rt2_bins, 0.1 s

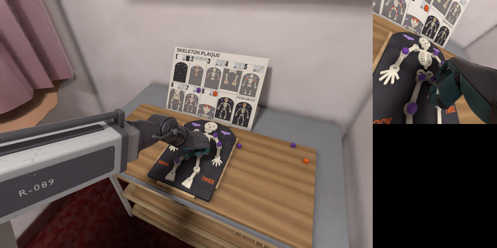R 626 21 819, 0 -1 -100, 99 -17 0, 6, tips 18 30 103, 18 66 105, 6 36 86, -9 31 78, -18 32 70. Base. Camera 297 -323 1382, 49 57 -66, 72 -69 -6

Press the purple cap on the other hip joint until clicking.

0 128 128 126 128 128 128 239 128 128 128 128 128 128 128 128 128 128 128 128 128 128 128 128 128 128
